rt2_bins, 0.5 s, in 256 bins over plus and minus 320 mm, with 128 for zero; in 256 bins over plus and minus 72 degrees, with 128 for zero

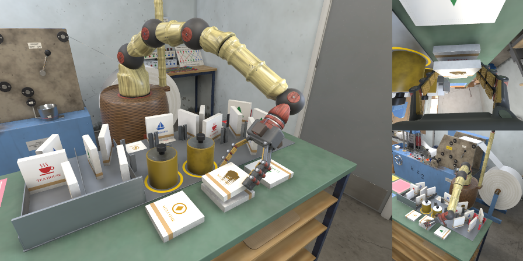R 795 52 62, 1 -74 -68, 100 1 0, 103. Base. Camera 1180 -327 456, -76 48 -43, 53 85 1

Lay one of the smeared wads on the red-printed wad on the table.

0 128 128 124 128 128 128 0 128 128 128
